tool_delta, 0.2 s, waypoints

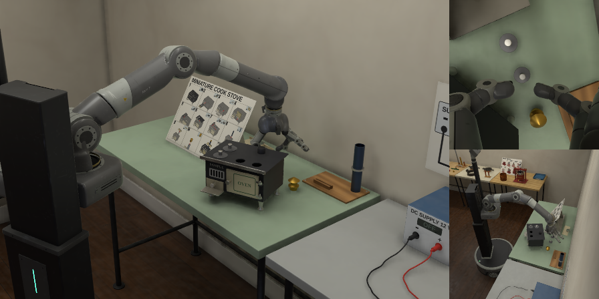R 180 952 2103, 1 98 21, 97 -6 24, 28, tips 0 -26 158, 30 122 160, 0 24 160, -30 124 157. Base. Camera 1057, 0 41 91, 100 0 0

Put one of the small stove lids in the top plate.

R488501534504503485501t500499500i500503497m500500500r500499501 B500500501
